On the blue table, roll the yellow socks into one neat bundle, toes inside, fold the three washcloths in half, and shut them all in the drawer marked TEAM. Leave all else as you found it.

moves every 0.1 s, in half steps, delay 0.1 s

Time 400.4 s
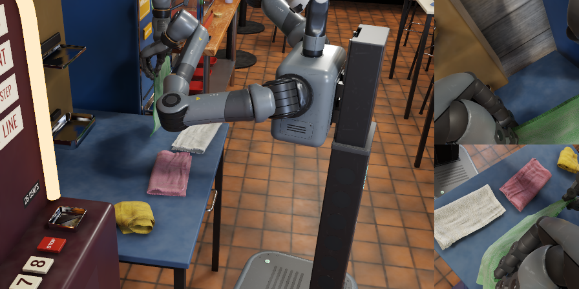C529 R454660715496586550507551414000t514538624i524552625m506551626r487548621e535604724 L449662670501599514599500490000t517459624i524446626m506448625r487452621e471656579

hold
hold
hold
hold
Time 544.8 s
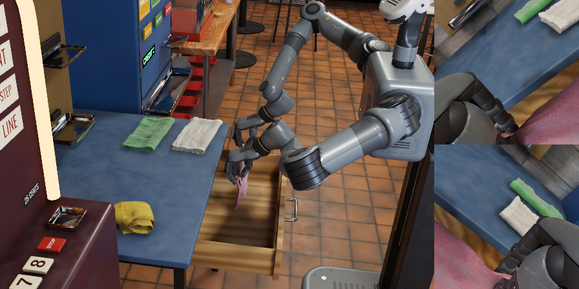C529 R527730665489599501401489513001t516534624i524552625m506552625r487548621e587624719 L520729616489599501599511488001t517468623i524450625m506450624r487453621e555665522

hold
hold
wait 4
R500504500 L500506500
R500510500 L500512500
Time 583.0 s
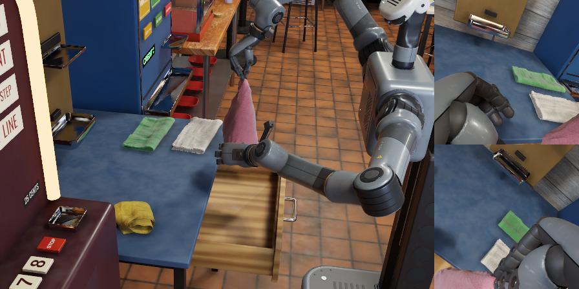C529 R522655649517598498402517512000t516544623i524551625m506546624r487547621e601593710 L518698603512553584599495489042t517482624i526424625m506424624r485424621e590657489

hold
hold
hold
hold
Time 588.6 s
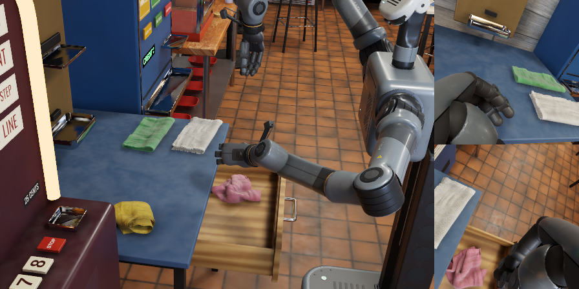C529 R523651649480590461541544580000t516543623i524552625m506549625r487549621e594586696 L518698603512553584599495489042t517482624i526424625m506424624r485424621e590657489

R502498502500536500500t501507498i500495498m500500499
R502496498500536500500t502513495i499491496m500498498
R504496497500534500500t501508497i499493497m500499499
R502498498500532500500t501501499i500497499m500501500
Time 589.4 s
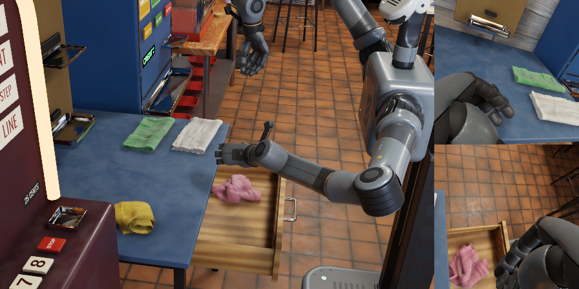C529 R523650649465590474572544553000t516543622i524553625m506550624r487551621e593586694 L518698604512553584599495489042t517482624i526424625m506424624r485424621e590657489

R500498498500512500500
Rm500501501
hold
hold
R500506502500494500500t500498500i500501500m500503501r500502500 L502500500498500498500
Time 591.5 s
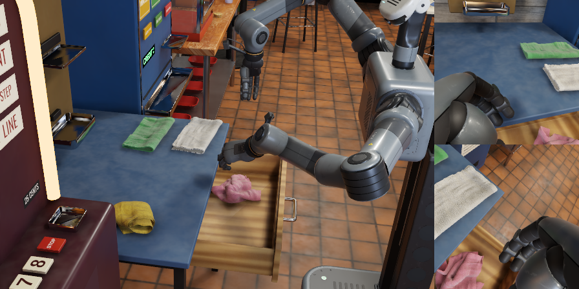C529 R526677656499591458503542590040t517518623i526575625m506575624r485575621e592595705 L521705604517578560598489486042t517482624i526424625m506424624r485424621e581650493

R504536512502464502500 L507514507484504499500
R504538512502464502500 L507514509484502501500
R504538512502464500500 L506514509486502500500
R506538511504462499500e499508506 L506514509486504498500e478500516
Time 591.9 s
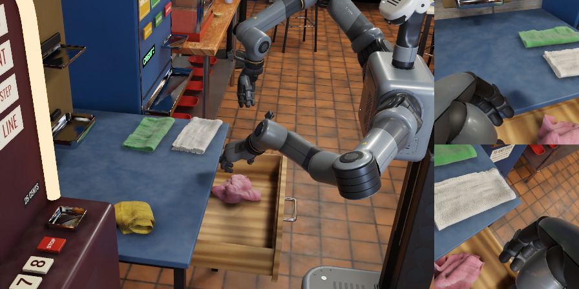C529 R527684658508591460481541589040t517518623i526575625m506575624r485575621e592598707 L523707605518584552598487485042t517482624i526424625m506424624r485424621e578651495

R506538511504462501500 L505514507484502499500
R506540509503464504500 L505514507484502499500
R508542511503464504500 L506516509484504499500
R508542511505464503500 L506516509484504499500
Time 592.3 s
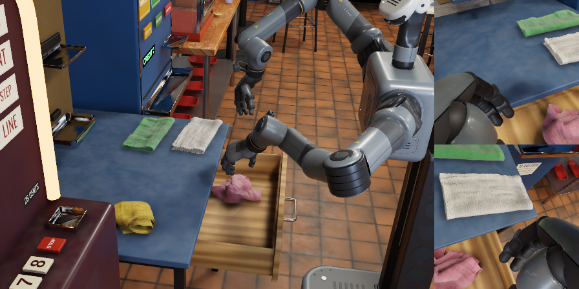C529 R528693660518592465456539581040t517518623i526575625m506575624r485575621e591600709 L524711606520589541598485485042t517482624i526424625m506424624r485424621e573652498

R508542511504464501500 L504516510484502499500
R507542509502464502500e499530520 L506516509484502499500
R507542509503464504500 L506516511484504499500
R510542511503464504500 L506518511484504499500
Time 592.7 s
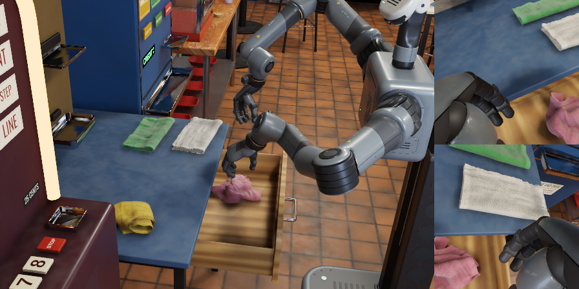C529 R530704663526593475433536564040t517518623i526575625m506575624r485575621e591606713 L525715608522593528597481485042t517482624i526424625m506424624r485424621e566654504

R509542509505464503500 L506518511484502499500
R509542507503464506500 L508518511482502499500
R511542506503464508500 L508516511482502499500
R511542508503464508500 L508518511482502501500
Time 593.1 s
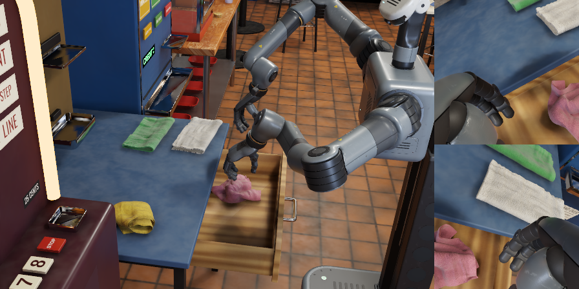C529 R532712665528594484418533547040t517518623i526575625m506575624r485575621e591609715 L527719610524596517597479485042t517482624i526424625m506424624r485424621e562656509

R513540508503464508500 L508518511482502501500e475500534
R511536506501466508500e507526519 L506516511484500501500
R509534505501472506500e507528519 L506514511486500498500
R509526505503478504500 L506514509488502498500
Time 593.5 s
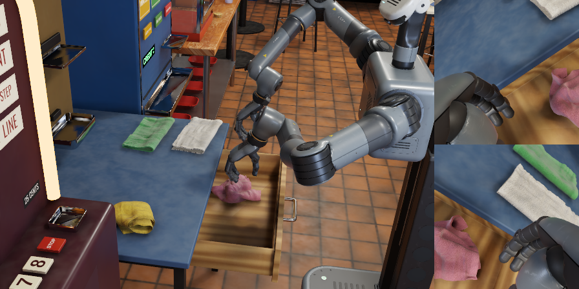C529 R535721667526596494406527521040t517518623i526575625m506575624r485575621e592614719 L528723612524597503596477487042t517482624i526424625m506424624r485424621e556657518

R506518501503484504500 L503510506492502499500
R504508499500492502500 L502504502496500501500
hold
R500500500500500500500
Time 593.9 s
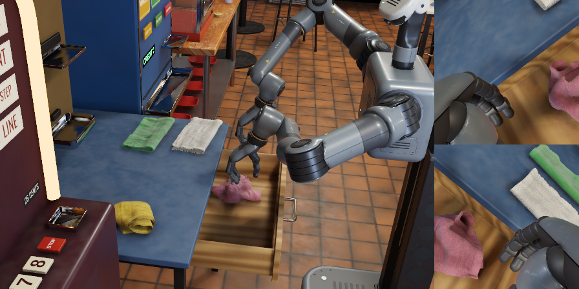C529 R536725667524597497404525512040t517518623i526575625m506575624r485575621e592615719 L529725613524597497596476488042t517482624i526424625m506424624r485424621e555658521

hold
Rt500502500i500496500m500497500r500497500 L500500498t500498500i500502500m500502500r500502500
R500506500501498504500t500503500i500497500m500499500 L498498490t500494499m500501500
R502512498499494506500t501514498i499492498m500496499 L499494480500500502500t500498500m500502500
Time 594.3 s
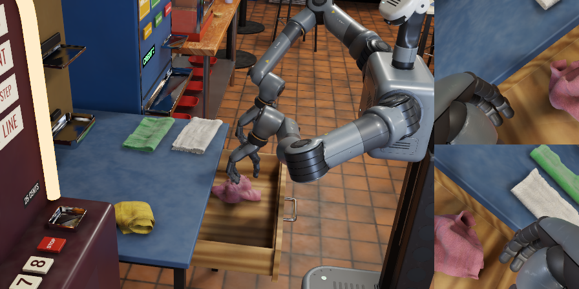C529 R536725667524597497404524511038t517519623i526574625m506574624r485574621e592616719 L529725613524597497596476488040t517482624i526425625m506424624r485425621e555658520

R501520496500488510500t500502500i500499500m500498500 L499492468
R501528496500486512500t501509499i499494499m500496500 L497490456501500504500
R499532494500484514500t499495501i500502501m500500501 L493490446501500504500t500501500
R499534494499482516500 L494490438501500504500
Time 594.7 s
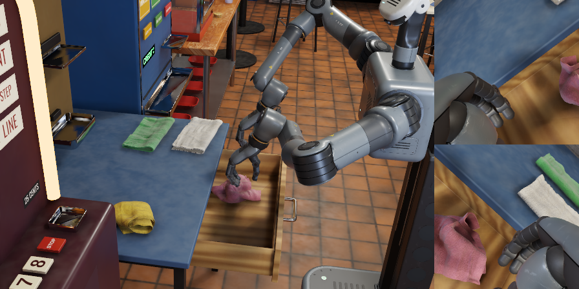C529 R536731667515599499401515501025t517527623i525568624m506570624r485572621e590619720 L528723603521598498597479488038t517480624i526426625m506426624r485426621e560655512

R499536494499480518500 L493488432501500504500
R499536496499480518500 L493488430501500504500
R499536496501482518500 L493490428e547462452
R497536496501482518500 L492490426499500504500
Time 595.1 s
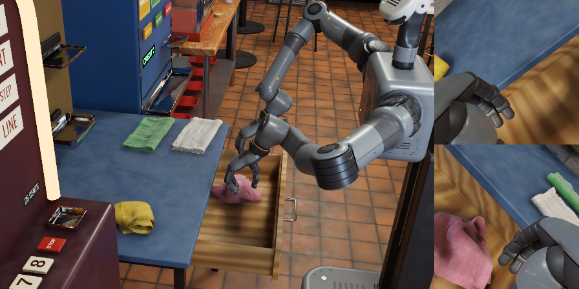C529 R535738666504600499401504488032t517522623i526571625m506571625r485572621e590624721 L526721590519598498597481488038t517480623i526426625m506426624r485426621e567651503

R497538496499484516500 L494490424499500504500
R498538498496488513500 L493490420501500506500
R497536496496490513500e517560520 L494490414501500506500
R495536495498490512500e542582534 L496492412501500506500
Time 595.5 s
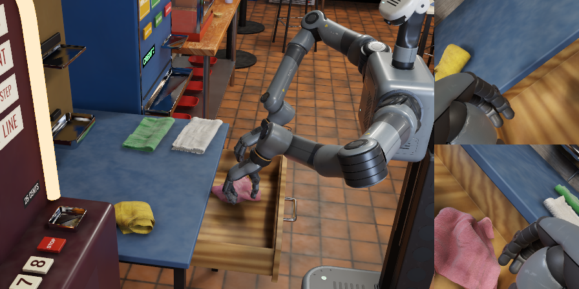C529 R534747664492600497403492476033t517522623i526571625m506571625r485572621e591636725 L524719571514599498598486488038t517480623i526426625m506426624r485426621e584640491

R496534501498490511500e565596538 L497492417501500504500
R497530505498492511500e568590532 L496492426501500504500
R497524505497494509500e555574517 L496494440501500504500
R496518503499496506500e540552510 L497498454
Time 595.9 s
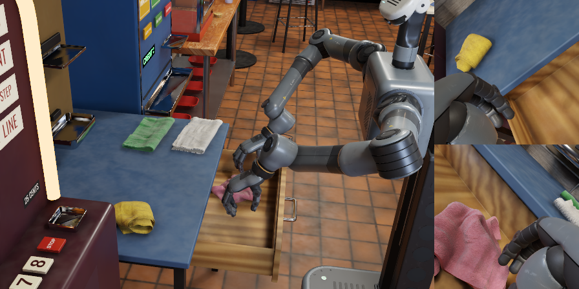C529 R533753664486599496406485471033t517522623i526571625m506571625r485572621e601651730 L523717557511599499599489487038t517480623i526426625m506426624r485426621e594633487

Re523528504 L498500474
R498504500
hold
hold
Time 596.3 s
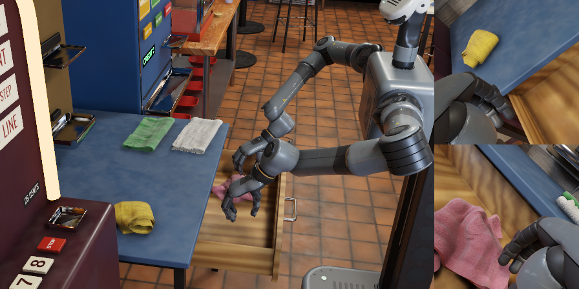C529 R532755664484599495406483470033t517522623i526571625m506571625r485572621e606658731 L523717552511599499599489487038t517480623i526426625m506426624r485426621e598630487

R500502500
R500508500
R500516498e504518497 L502500498
R498522500e508526497
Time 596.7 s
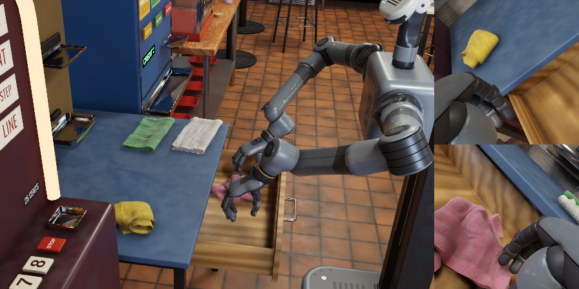C529 R532757664484599495406483470033t517522623i526571625m506571625r485572621e607660731 L523717552511599499599489487038t517480623i526426625m506426624r485426621e598630487

R498524502e510528496
R498522500e510528496
R500518502e508518499
R500512500e506516497
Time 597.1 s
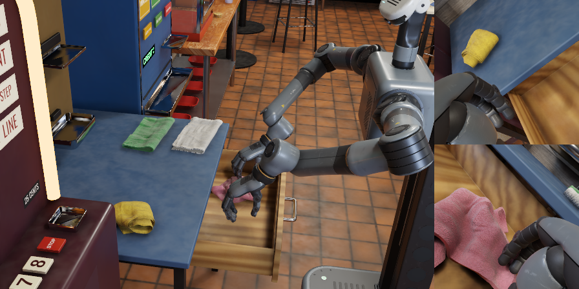C529 R532762664484599495406483470033t517522623i526571625m506571625r485572621e608666730 L523717552511599499599489487038t517480623i526426625m506426624r485426621e598630487

hold
L498500502
hold
hold
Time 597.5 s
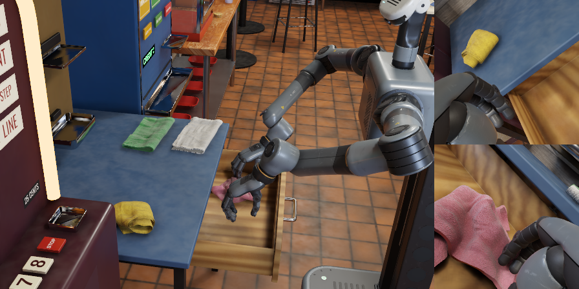C529 R532762664484599495406483470033t517522623i526571625m506571625r485572621e609667730 L523717552511599499599489487038t517480623i526426625m506426624r485426621e598630487

R498502500t500503500i500497500m500497500r500497500
R498504498t500505500i499494500m500494500r500495500e504510497
R495504497e506514497
R495502497t500504500i499494500m500494500r500495500e504512497
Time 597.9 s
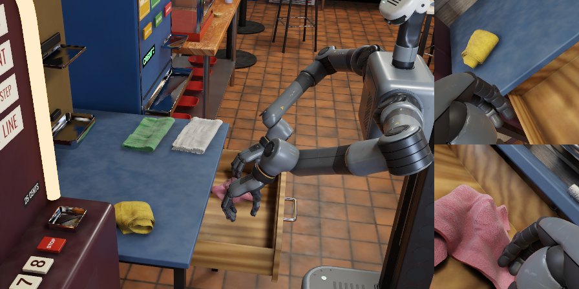C529 R531763664484599495406483470026t517525623i525567625m506568625r485569621e609668730 L523717552511599499599489488038t517480623i526426625m506426624r485426621e598630487

R495502497t500504500i499494500m500494500r500495500e504512497
R494500499i499494500m500494500r500495500e502508498
R496498499t500503500i499494499m500494499r500495500e502506498
R495498497t500504500i499493499m500494499r500495500e504508499
